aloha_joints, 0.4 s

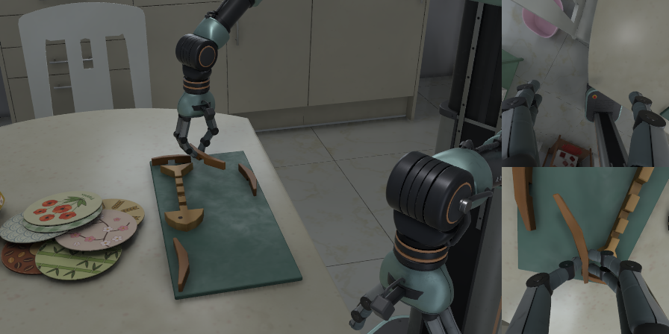R joints -34 55 91 54 -54 14, 262 -527 74, 5 -1 -100, 97 -22 5, 6, tips 0 -13 145, 12 11 146, -12 10 146. L joints 24 0 77 0 -101 90, 545 237 182, 0 0 -100, 0 -100 0, 126, tips 0 75 145, 12 -74 147, -12 -74 147. Torso joints 867. Base. Camera 1083 527 773, -60 -63 -49, -72 69 0
[0.419, 0.000, 1.345, -0.001, -1.765, 1.571, 1.00, 0.000, 0.075, 0.145, 0.012, -0.074, 0.147, -0.012, -0.074, 0.147, -0.586, 0.962, 1.581, 0.937, -0.937, 0.239, 0.05, 0.000, -0.013, 0.145, 0.012, 0.011, 0.146, -0.012, 0.010, 0.146, 0.867, 0.000, 0.000, 0.000]

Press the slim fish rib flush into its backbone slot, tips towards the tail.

[0.418, 0.000, 1.346, -0.001, -1.765, 1.571, 1.00, 0.000, 0.075, 0.145, 0.012, -0.074, 0.147, -0.012, -0.074, 0.147, -0.274, 0.774, 1.430, 0.842, -1.142, -0.567, 0.00, 0.000, 0.001, 0.138, 0.012, 0.000, 0.141, -0.012, 0.000, 0.142, 0.867, 0.000, 0.000, 0.000]
